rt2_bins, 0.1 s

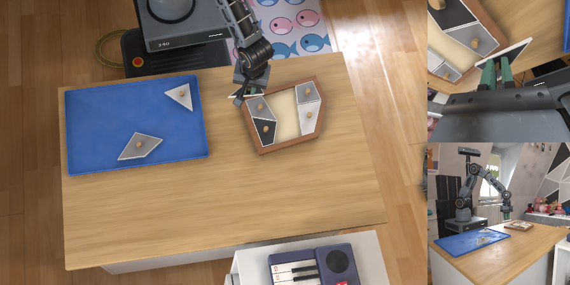R 430 162 88, -1 -1 -100, -40 -92 1, 13. Camera 1092 -87 1420, -36 8 -93, 20 98 1

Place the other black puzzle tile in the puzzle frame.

0 131 146 127 127 128 114 255
